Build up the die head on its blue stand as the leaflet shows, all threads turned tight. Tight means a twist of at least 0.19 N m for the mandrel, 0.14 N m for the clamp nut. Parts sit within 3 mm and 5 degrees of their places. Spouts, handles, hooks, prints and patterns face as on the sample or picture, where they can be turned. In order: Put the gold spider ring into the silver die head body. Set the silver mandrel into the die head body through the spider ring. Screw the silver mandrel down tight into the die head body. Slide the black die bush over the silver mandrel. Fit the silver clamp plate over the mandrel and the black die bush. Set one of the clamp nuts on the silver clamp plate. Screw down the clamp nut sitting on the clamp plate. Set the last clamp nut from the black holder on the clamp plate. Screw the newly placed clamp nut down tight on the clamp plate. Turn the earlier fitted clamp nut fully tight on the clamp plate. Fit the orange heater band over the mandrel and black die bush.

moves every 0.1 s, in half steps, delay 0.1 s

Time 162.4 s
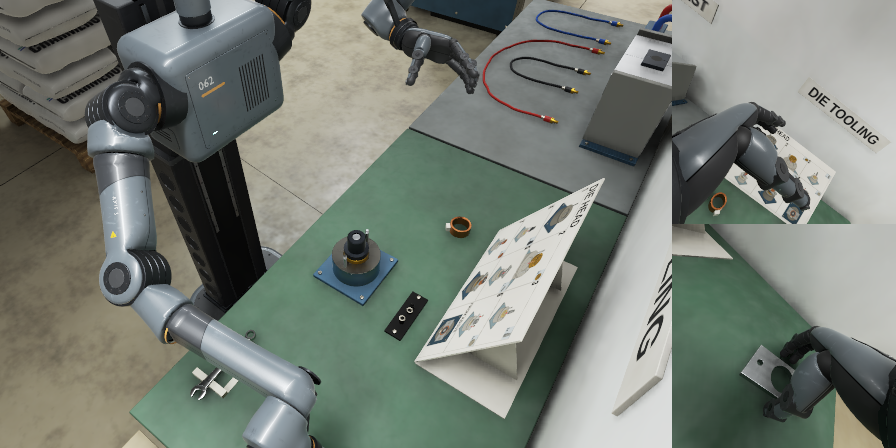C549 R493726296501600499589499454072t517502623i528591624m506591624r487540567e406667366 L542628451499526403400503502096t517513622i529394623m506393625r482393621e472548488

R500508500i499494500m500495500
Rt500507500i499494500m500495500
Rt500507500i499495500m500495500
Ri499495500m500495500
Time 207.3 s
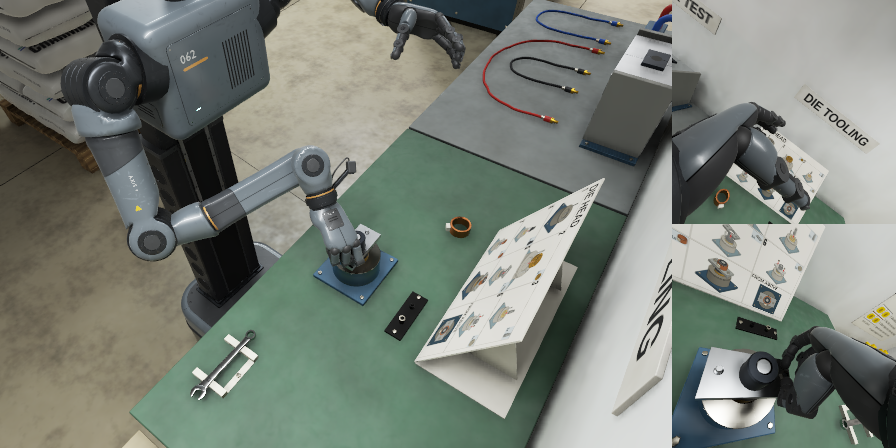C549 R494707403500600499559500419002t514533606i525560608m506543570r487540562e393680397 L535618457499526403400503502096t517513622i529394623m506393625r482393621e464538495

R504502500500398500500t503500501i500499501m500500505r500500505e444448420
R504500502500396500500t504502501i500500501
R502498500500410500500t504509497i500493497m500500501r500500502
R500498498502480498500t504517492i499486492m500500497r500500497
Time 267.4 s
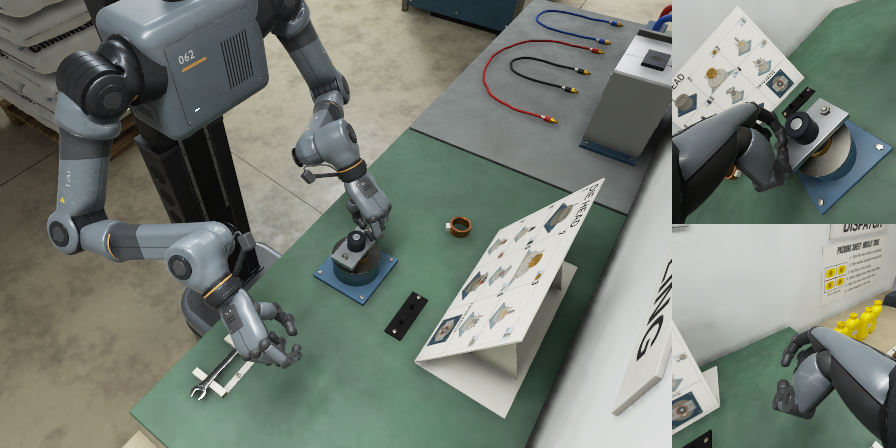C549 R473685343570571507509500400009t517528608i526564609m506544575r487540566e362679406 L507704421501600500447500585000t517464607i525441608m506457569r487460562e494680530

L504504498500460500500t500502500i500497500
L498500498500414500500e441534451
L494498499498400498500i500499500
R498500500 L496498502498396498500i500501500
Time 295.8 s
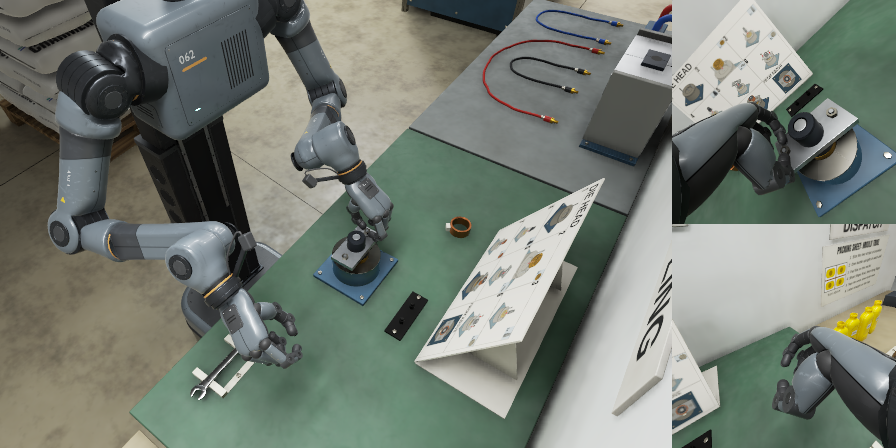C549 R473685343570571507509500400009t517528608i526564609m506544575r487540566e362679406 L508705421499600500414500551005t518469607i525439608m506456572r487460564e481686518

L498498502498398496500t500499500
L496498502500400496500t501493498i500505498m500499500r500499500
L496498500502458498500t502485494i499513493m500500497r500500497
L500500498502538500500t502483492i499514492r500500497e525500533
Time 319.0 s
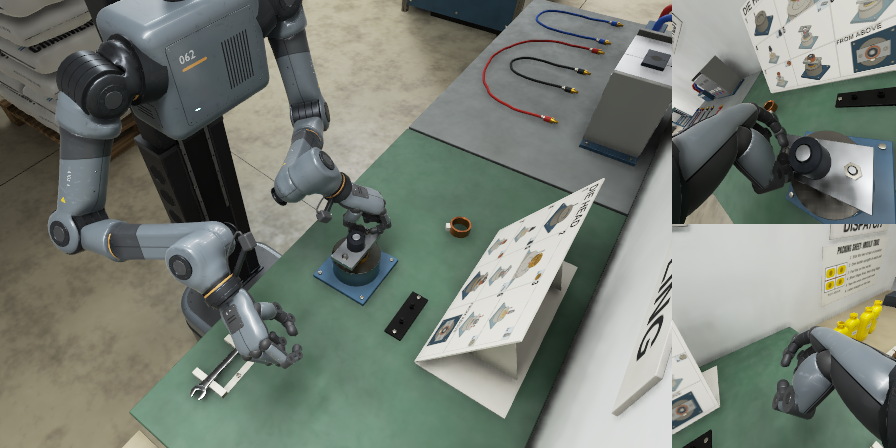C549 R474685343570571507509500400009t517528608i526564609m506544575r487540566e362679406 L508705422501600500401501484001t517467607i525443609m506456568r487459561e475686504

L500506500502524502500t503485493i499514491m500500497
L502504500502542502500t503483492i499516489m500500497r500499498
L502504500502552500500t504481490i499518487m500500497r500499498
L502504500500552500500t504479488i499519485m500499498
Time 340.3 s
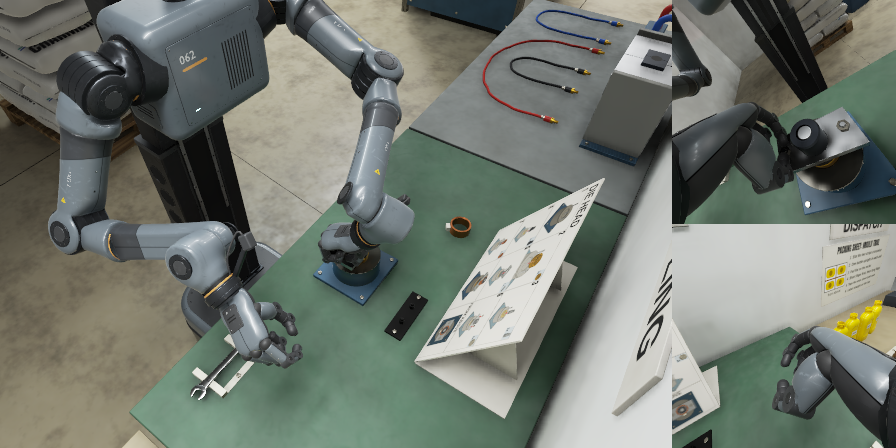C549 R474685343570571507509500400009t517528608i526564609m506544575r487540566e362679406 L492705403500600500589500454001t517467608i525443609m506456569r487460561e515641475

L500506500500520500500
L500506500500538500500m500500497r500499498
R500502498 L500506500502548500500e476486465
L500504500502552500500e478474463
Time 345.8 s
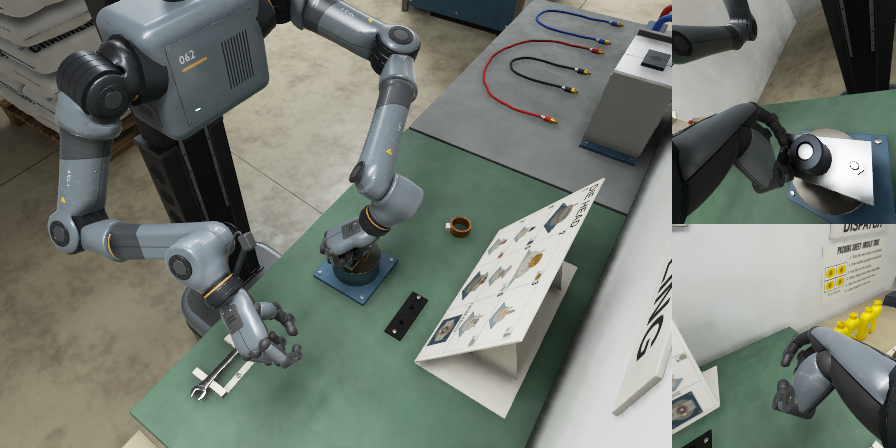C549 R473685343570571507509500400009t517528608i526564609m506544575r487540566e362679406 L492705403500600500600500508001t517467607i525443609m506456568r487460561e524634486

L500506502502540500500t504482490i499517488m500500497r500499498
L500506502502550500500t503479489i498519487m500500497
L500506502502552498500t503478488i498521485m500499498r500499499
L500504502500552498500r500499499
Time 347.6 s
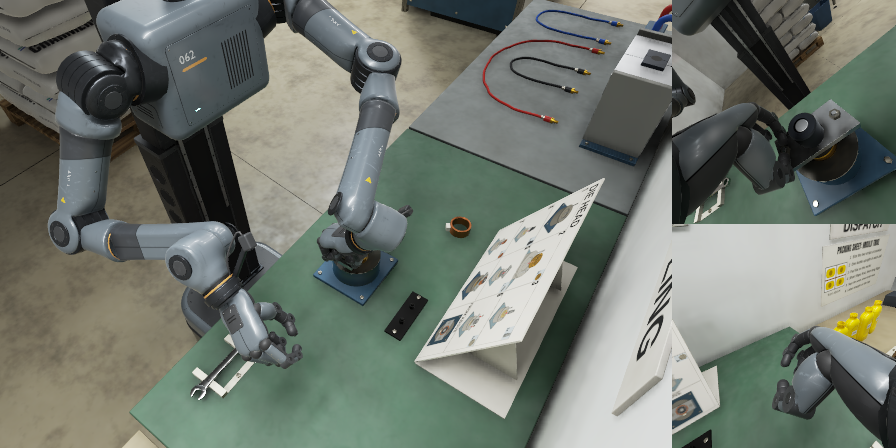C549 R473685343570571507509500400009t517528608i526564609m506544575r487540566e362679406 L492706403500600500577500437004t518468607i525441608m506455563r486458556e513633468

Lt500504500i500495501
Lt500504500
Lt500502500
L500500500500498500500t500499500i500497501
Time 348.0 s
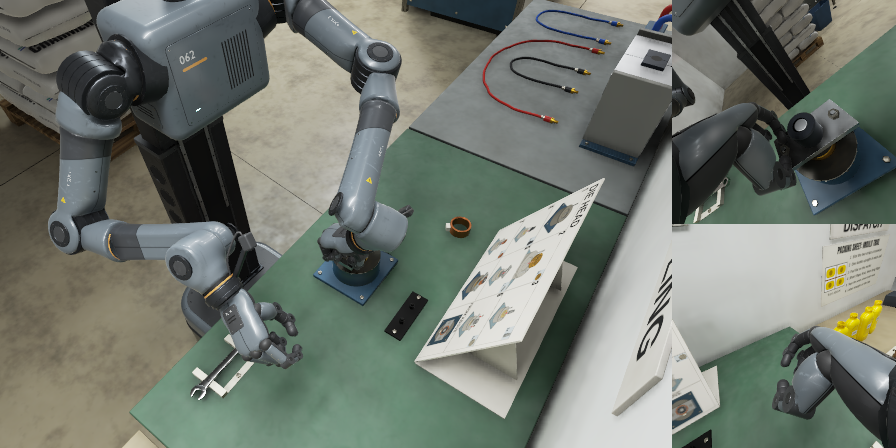C549 R474685343570571507509500400009t517528608i526564609m506544575r487540566e362679406 L492706403500600500577500437010t518473607i525438608m506455563r486458556e513633468

L500498500500488500500i500497502
L500496500500476500500t500498500
L500498500500470500500i500499501
L500500500500472500500i500501500e516496520
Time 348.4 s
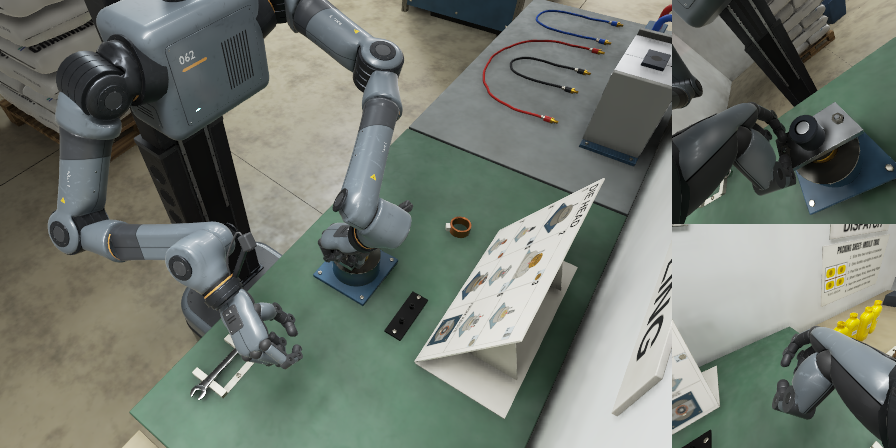C549 R474685343570571507509500400009t517528608i526564609m506544575r487540566e362679406 L492705403500600500584500446009t518471607i526435610m506455563r486458556e514633470

L500502500500482500500
Li500502499
hold
Lt500499500i500503499m500501512r500502510
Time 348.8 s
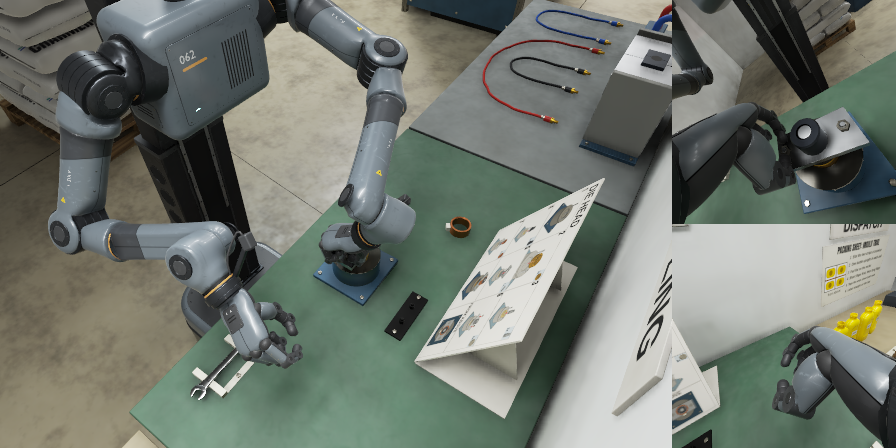C549 R474685343570571507509500400009t517528608i526564609m506544575r487540566e362679406 L492705403500600501590500456008t518471607i525437609m506455563r486458556e516633472

Lt499496501i499505500
hold
Lt500497500i500505500
Lt500497500i500500499
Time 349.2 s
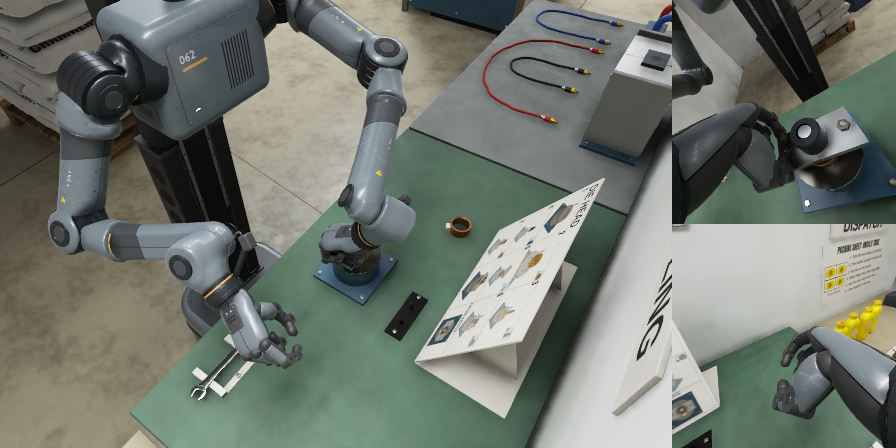C549 R473685343570571507509500400009t517528608i526564609m506544575r487540566e362679406 L492705403500600500589500455001t517467608i525442609m506456575r487460566e516633472

Lt501494497i499507496m500500498r500500499
Lt502486492i499515491m500500497r500500497
Lt504480488i499521486m500500497
Lt504480488m500500497r500500497
Lt504478487i498522485m500500497r500500497
Lm500500497r500500497
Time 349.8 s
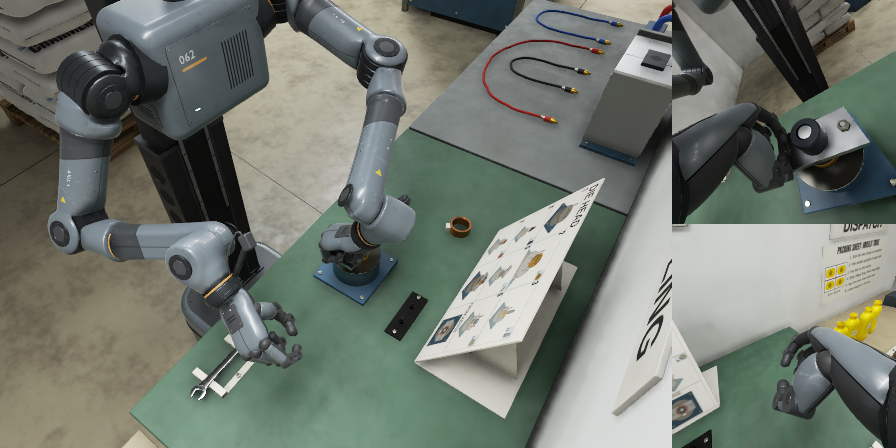C549 R473685343570571507509500400009t517528608i526564609m506544575r487540566e362679406 L492705403500600500589500455000t517466608i525443609m506456572r487460563e516633472

L502504500i498522484m500500497r500500497
L502506500498502500500t505478486m500500497r500500497
L502506500500520500500
L502506500500540500500m500500497r500499498
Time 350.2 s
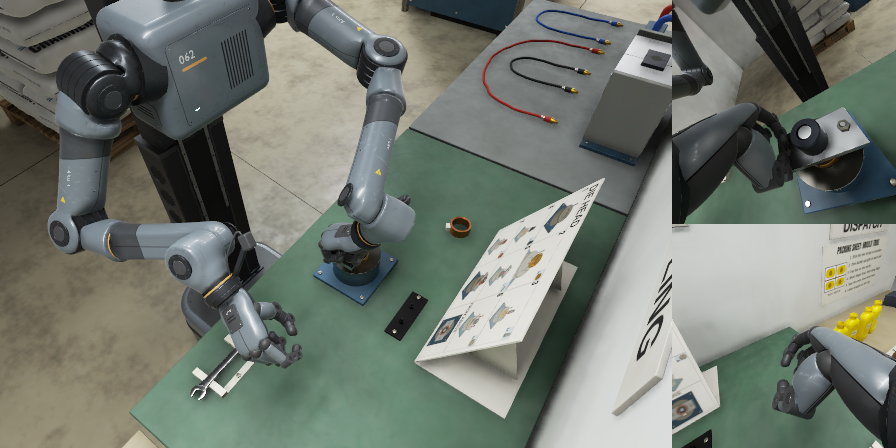C549 R473685343570571507509500400009t517528608i526564609m506544575r487540566e362679406 L492705403500600500588500453000t516466608i525443609m506456567r487459559e516633471

L500504500502550498500
L502504500502550498500
L502504502500552500500t503478487m500499498r500499499
L502502502500552500500e478488476
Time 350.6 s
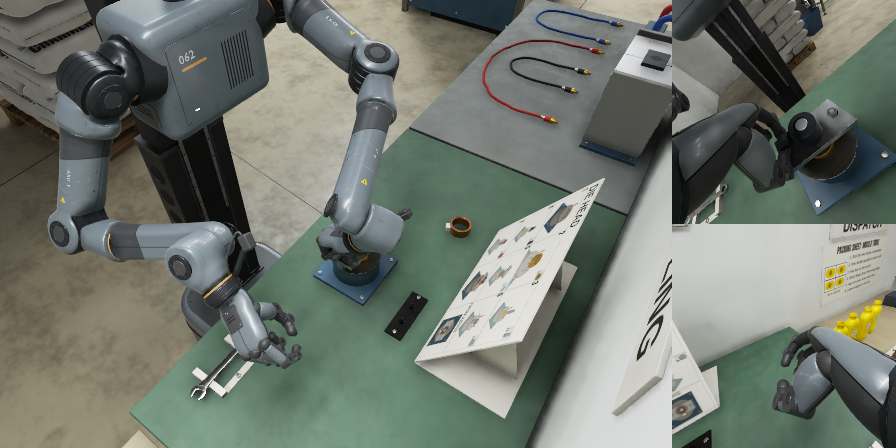C549 R473685343570571507509500400009t517528608i526564609m506544575r487540566e362679406 L492705403500600500570500429000t518466608i525443610m506456565r487459557e511632466

L504502500502552500500
L504502500502550500500
L504502500500534500500
hold
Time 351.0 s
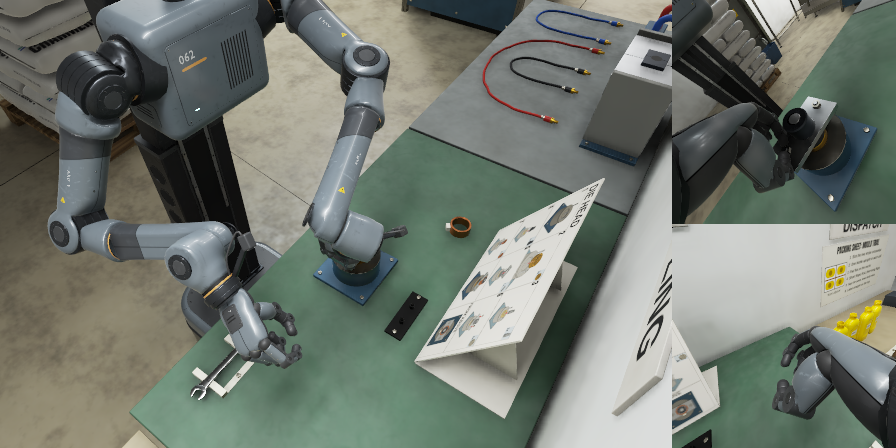C549 R473685343570571507509500400009t517528608i526564609m506544575r487540566e362679406 L491705404500600500540500408001t518466608i525442610m506455563r486458557e507631462

hold
hold
Lt502483490i498518487
Lt501494497i500507496
Lt500501500i500499500
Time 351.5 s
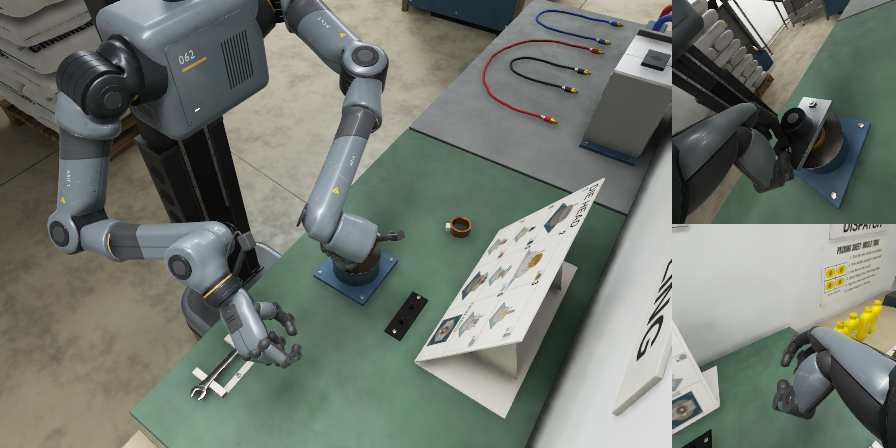C549 R473685343570571507509500400009t517528608i526564609m506544575r487540566e362679406 L491705404500600500535500406001t518466608i525442610m506455563r486458557e507631462

Lt500502500
Lt500503500i500498500
Lt500503500i500498500
Lt500504500i500494500m500500502r500501502
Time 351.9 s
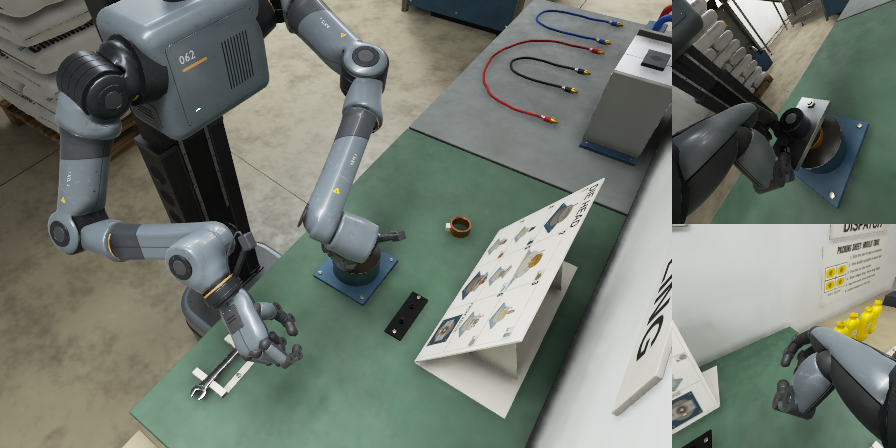C549 R474685343570571507509500400009t517528608i526564609m506544575r487540566e362679406 L492706404500600500535500406004t518468608i525440610m506455563r486458557e507631462

Lt500502500i501495499m500501505r500501505
Lm500500506r500502506
Lm500500506r500501506
L500500500500492500500i500501500m500500506r500501505
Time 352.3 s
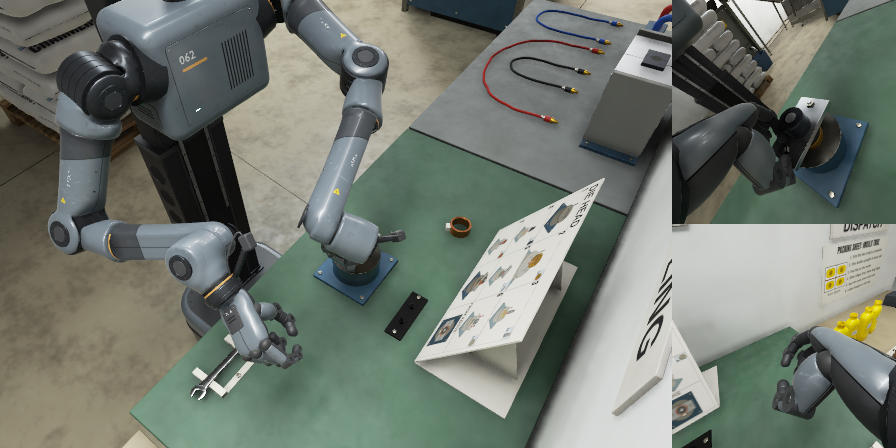C549 R474685343570571507509500400009t517528608i526564609m506544575r487540566e362679406 L492706404500600500535500406009t518471608i526435609m506456568r487459561e506631462

L500500500500458500500m500501505
L500498500498420500500r500500502
L502498500498402500500i500501500e549506550
L502498498498398500500
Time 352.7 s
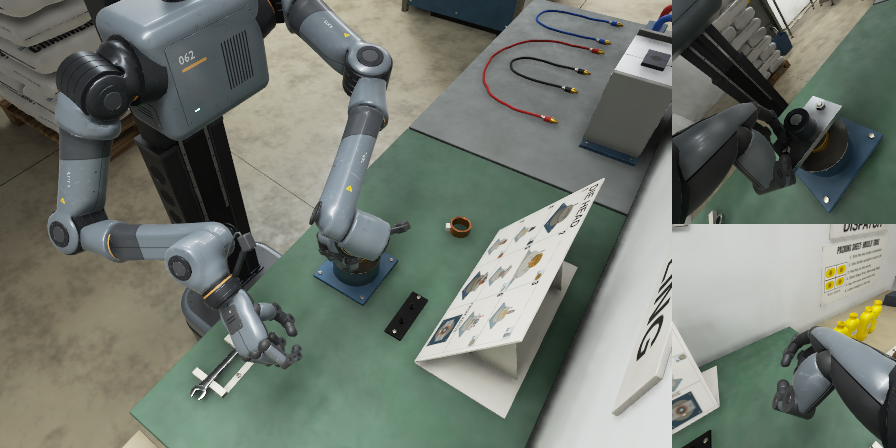C549 R473685342570571507509500400009t517528608i526564609m506544575r487540566e362679406 L492705403501600500568499427008t518471608i525436609m506456574r487460566e513632468

L500500498498396502500e557504572
L500500498498396502500
L502500498498396502500
L504502498496406502500e543496585
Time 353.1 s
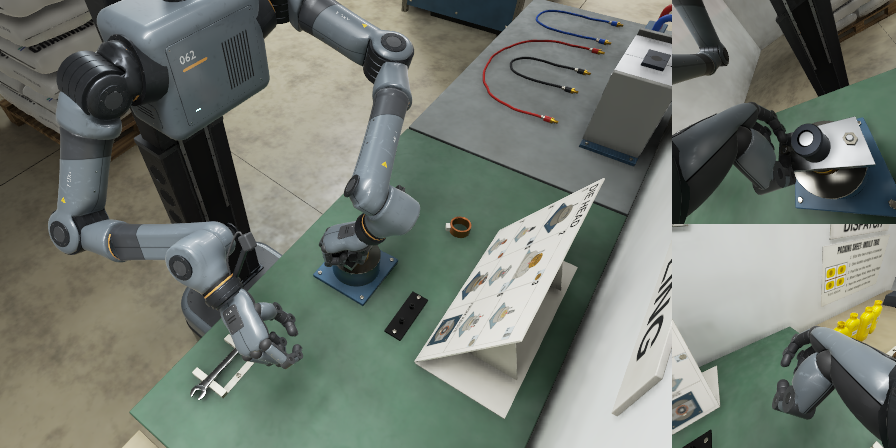C549 R474685343570571507509500400009t517528608i526564609m506544575r487540566e362679406 L492705403501600501600499494008t518471608i525437609m506456575r487460566e524633484

L502502500498440502500
L500500500498478502500
hold
L500502500500500500500t500498500i500502500
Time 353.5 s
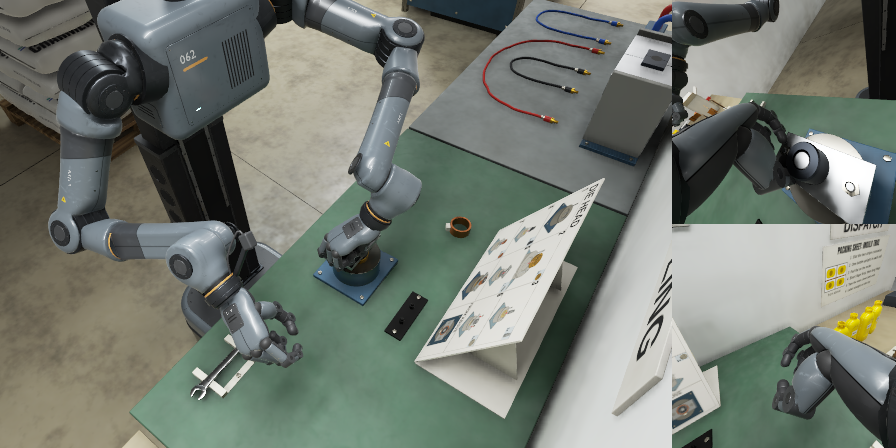C549 R474685343570571507509500400009t517528608i526564609m506544575r487540566e362679406 L492705403500600500595500530008t518471608i525437609m506456575r487460566e527632491

Lt500496500i500505500
hold
Lt500497500i500505500
Lt500502500i500505500
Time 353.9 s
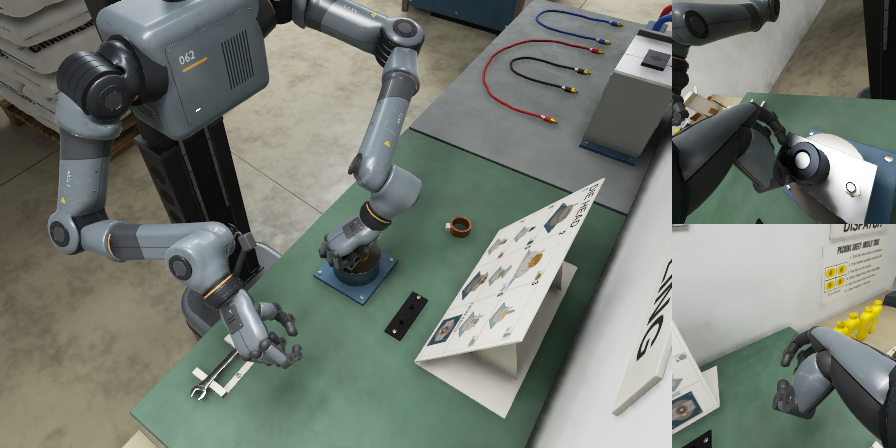C549 R474685343570571507509500400009t517528608i526564609m506544575r487540566e362679406 L493705403500600500595500530002t517468608i525442609m506456575r487460566e527632491

Lt501498498i500503498
L500502500t502489494i499510493m500500498r500500498
Lt503480489i499516488m500500497r500500497
Lt503479489i498518487m500500497r500500497
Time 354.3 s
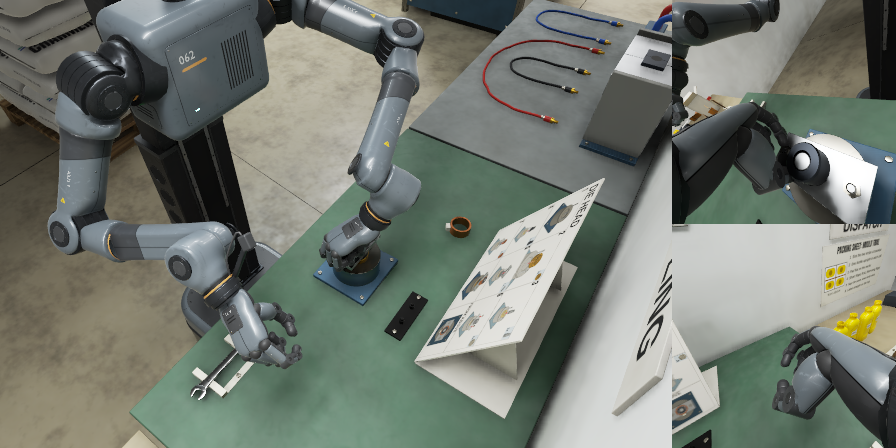C549 R473685343570571507509500400009t517528608i526564609m506544575r487540566e362679406 L492705403500600500595500530002t517468607i525443608m506456574r487460566e527632491

Lt504477488i499520486m500500497r500500497
L500504500m500500497r500500497
L500506500m500500497r500500497
L500508500500504500500i498521485m500500497r500500497
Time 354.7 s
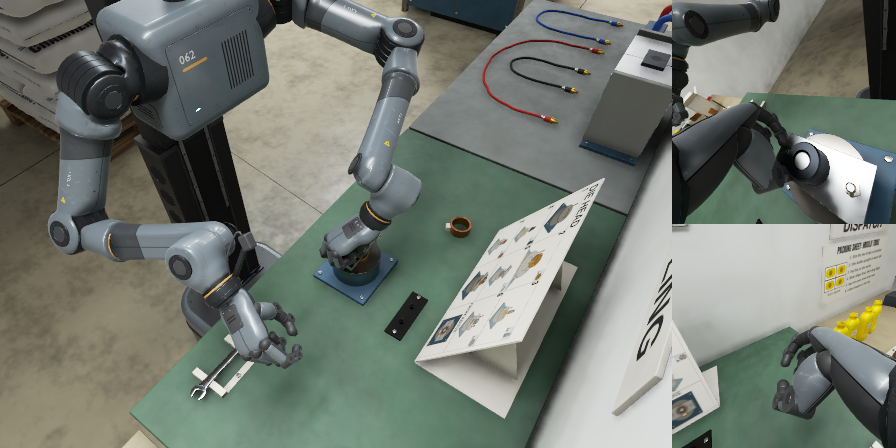C549 R473685343570571507509500400009t517528608i526564609m506544575r487540566e362679406 L492705403500600500595500530001t517467607i525443609m506456570r487460562e527632491

L500508500500520500500
L500508500502540500500m500500497r500499498
L500508502502550500500
L500506502502552500500
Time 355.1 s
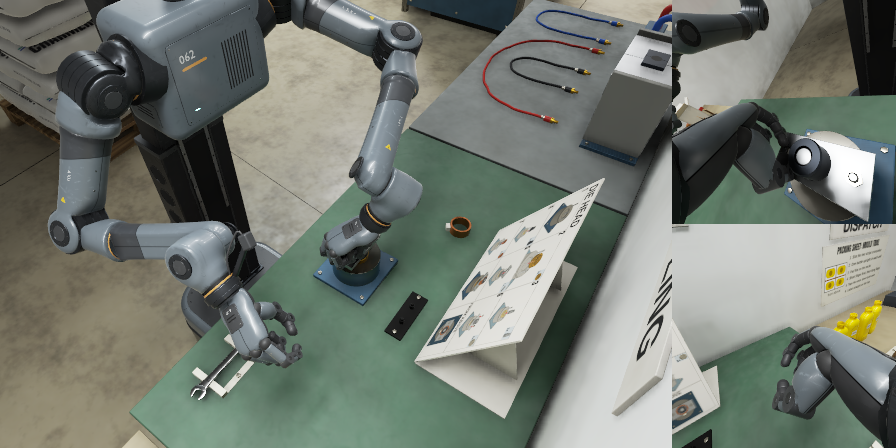C549 R473685343570571507509500400009t517528608i526564609m506544575r487540566e362679406 L492705403500600500599500511000t518467607i525443609m506456566r487459558e524634485

L500506502502552500500m500499498r500499499e473498451
L500506502500554500500
L500506502500554498500
L500506502500550498500r500499499
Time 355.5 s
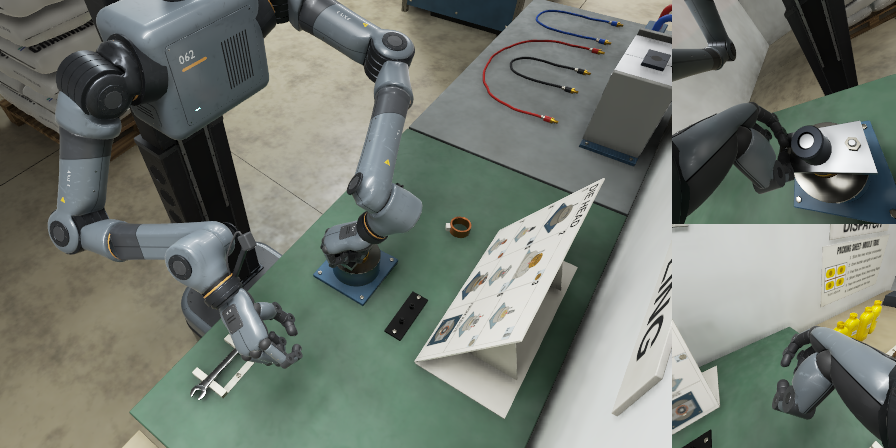C549 R473685343570571507509500400009t517528608i526564609m506544575r487540566e362679406 L492705403500600500596500473001t518467607i525443609m506455564r487458557e519633476

L502506502502532500500
L502506502500514500500
hold
hold
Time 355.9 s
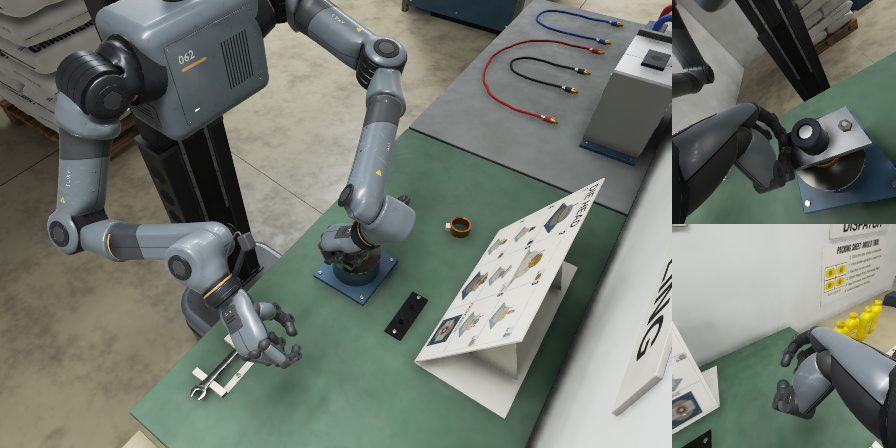C549 R473685343570571507509500400009t517528608i526564609m506544575r487540566e362679406 L492705403500600500590500456001t518467607i525443609m506455564r486457557e517633473

Lt502483491i499517489
Lt501494498i500506497
Lt500501500i500499500
Lt500502500
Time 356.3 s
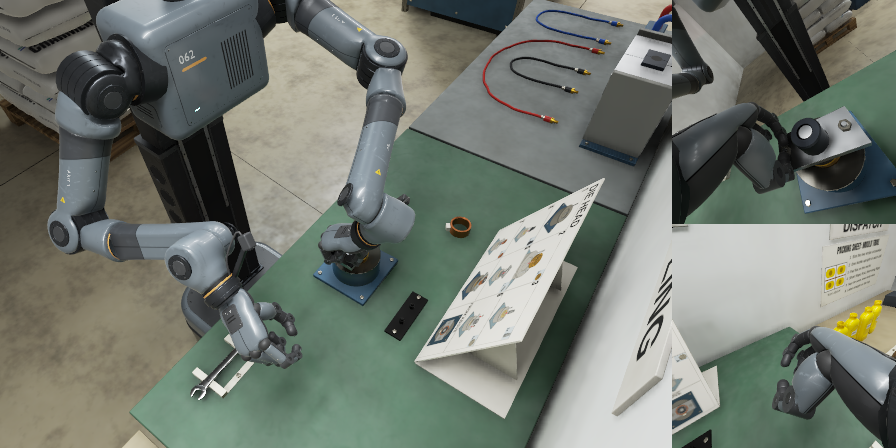C549 R473685343570571507509500400009t517528608i526564609m506544575r487540566e362679406 L492705403500600500590500456002t518468607i525443608m506455564r486457557e516633473

Lt500502500i500498500
L502504500t500503500i500497500
Lt500504500i500495501
Lt500505501
L500502500500498500500i500495502
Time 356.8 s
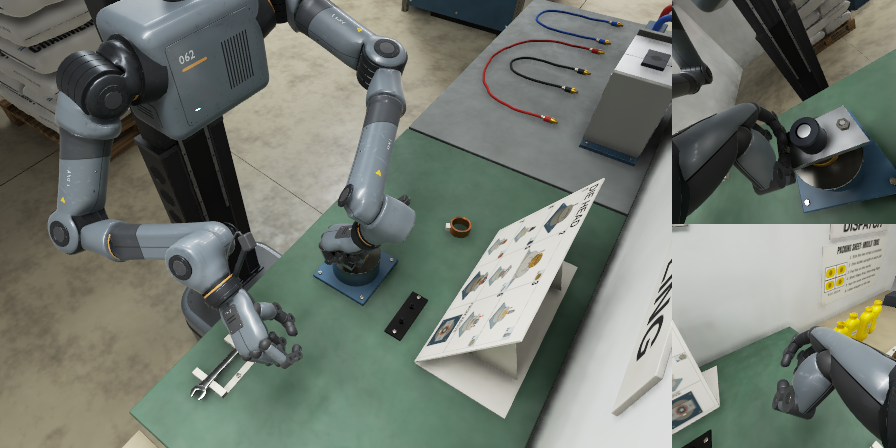C549 R473685343570571507509500400009t517528608i526564609m506544575r487540566e362679406 L492706403500600500590500456007t518471607i525440608m506455564r486457557e516633473

L500502500500484500500
L500500500500468500500e518500522
L500500500500462500500i500499501m500501511r500503510
L500500500498462500500t500496499i500503499m500501510r500502509
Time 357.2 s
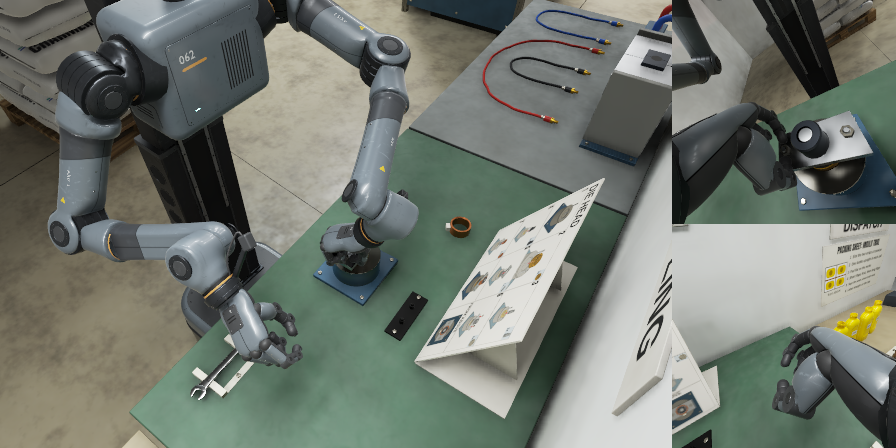C549 R474685343570571507509500400009t517528608i526564609m506544575r487540566e362679406 L492705403501600501596500473010t518473608i525437609m506456566r487459559e519633477

L500500500498476502500t500491497i499507497m500500504r500501504
Lt500489496i499509496m500500497r500500497
Lt499501501i500496502m500500503r500500502
Lt500501501i500501501m500500504
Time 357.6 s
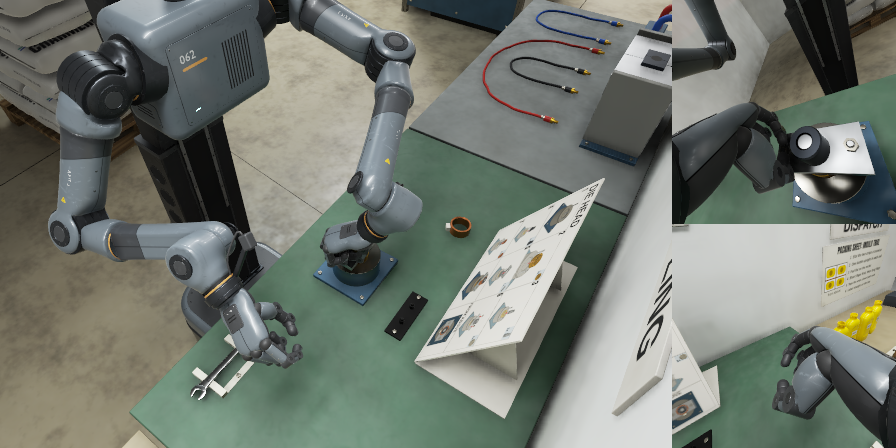C549 R474685343570571507509500400009t517528608i526564609m506544575r487540566e362679406 L492705403500600500599500483002t518467606i525441607m506457571r487460563e521634480

Lt501494498i499508497m500500501r500500501
Lt501491496i499511495m500500497r500500498
Lt501490496i499510495r500500497
Li499511494m500500497r500500497
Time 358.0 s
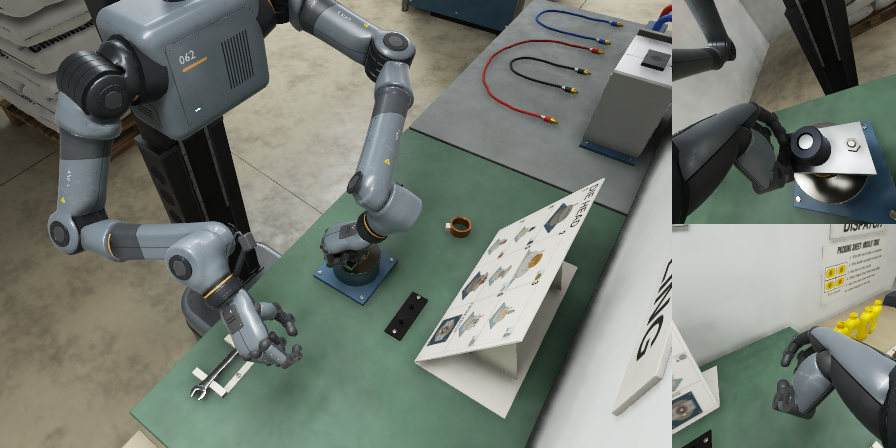C549 R473685343570571507509500400009t517528608i526564609m506544575r487540566e362679406 L492705403500600500599500483001t517467606i525442608m506457571r487460563e521634480

Lt502489496i499512494m500500497
L500504500t502488495r500499498
L502506500t502487495i499513493m500499498
L502508500500504500500
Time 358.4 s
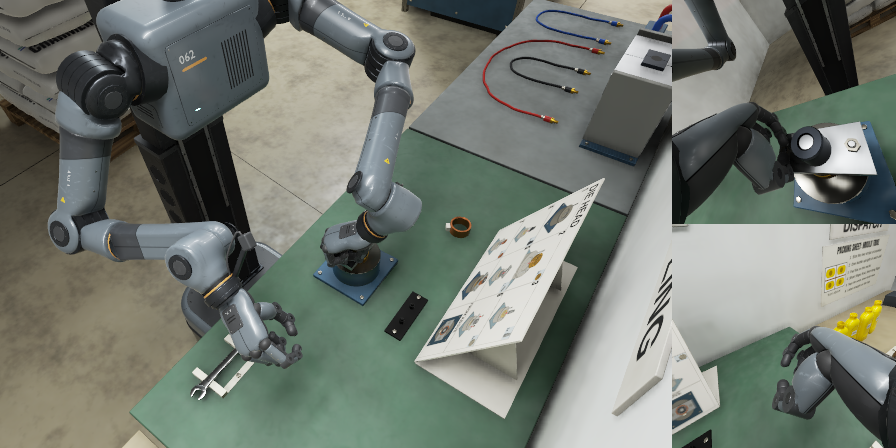C549 R473685343570571507509500400009t517528608i526564609m506544575r487540566e362679406 L492705403500600500599500483001t517467607i525443609m506456568r487459561e521634480

L500508500502520500500t502486494i499514492r500500499
L500506500502540498500e478494465
L502506502500550498500t502485493i499515491m500500499
L502506502500552500500
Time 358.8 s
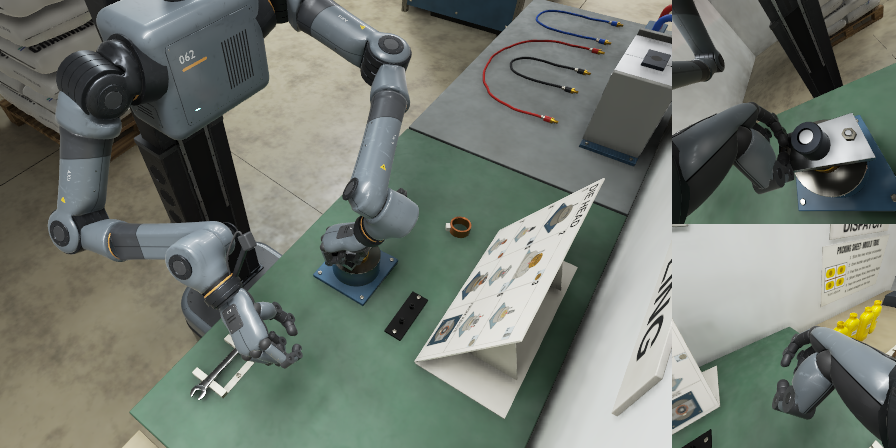C549 R473685343570571507509500400009t517528608i526564609m506544575r487540566e362679406 L492705403500600500592500460001t518467607i525443609m506455567r487459560e517633474

L502504502502552500500t502484492i499516489m500500499r500499499
L502504502502554500500
L504504502502554498500
R504500500 L506504505502550498500t502482491i499518488m500500499r500500499e475490471
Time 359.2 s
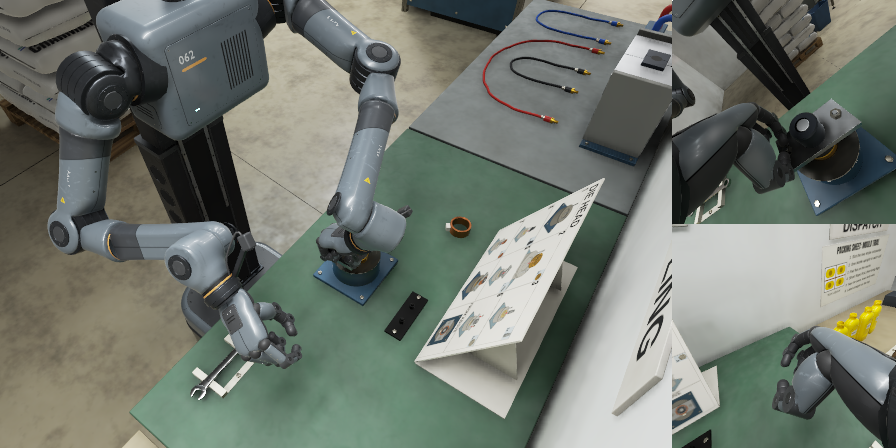C549 R473685343570571507509500400009t517528608i526564609m506544575r487540566e362679406 L491705403500600500570500429002t518467607i525442609m506455566r487458559e511633466

L506504503500532500500
Lt502481490i498519486m500500499
L506504501500504500500
Lt503480489i499520485m500500499r500499499
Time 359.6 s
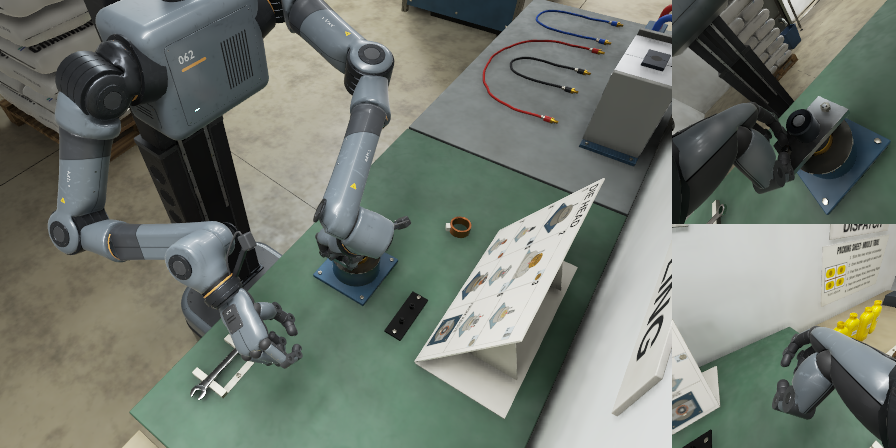C549 R474685343570571507509500400009t517528608i526564609m506544575r487540566e362679406 L491705403500600500560500420002t518467607i525442609m506455565r487458558e510632464

L506504501t502484492i499516489
R500500498 Lt501495498i500506497r500501500
R500500500 Lt500501500i500499500m500500501r500501501
Lt500502500
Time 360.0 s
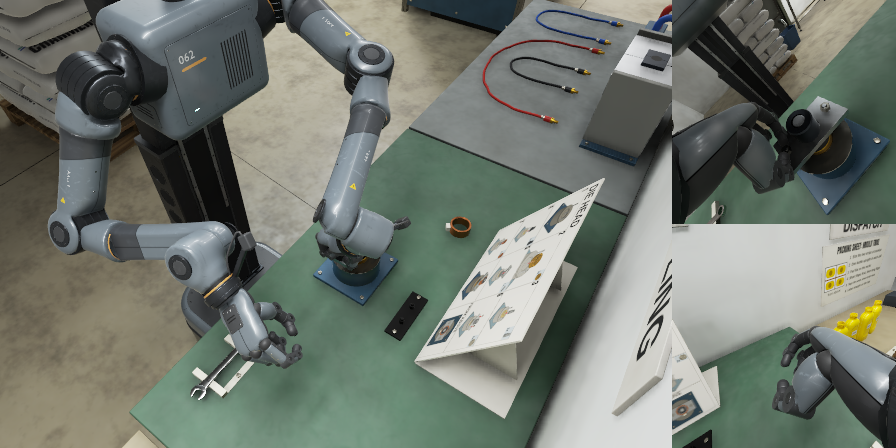C549 R473685343570571507509500400009t517528608i526564609m506544575r487540566e362679406 L491706403500600500560500420002t517467607i525442609m506455565r487458558e509632464

Lt500503500i500498500
Lt500503500i500497500
Lt500503500i500496500
L500502500t500501500i500496501
